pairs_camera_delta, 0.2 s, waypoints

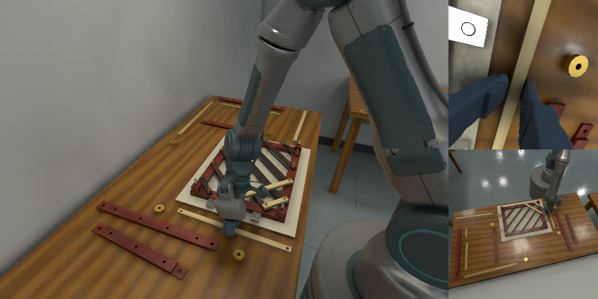R 14 221 680, -12 94 33, -37 27 -89, 21. Base. Camera 576, 2 -83 -56

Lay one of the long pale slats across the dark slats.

position x=+0 y=+3 z=+1 rotation rx=-0.3 ry=+0.0 rz=+0.1 grip=+1 | base forward=+0 left=+0 turn_left=+0.0
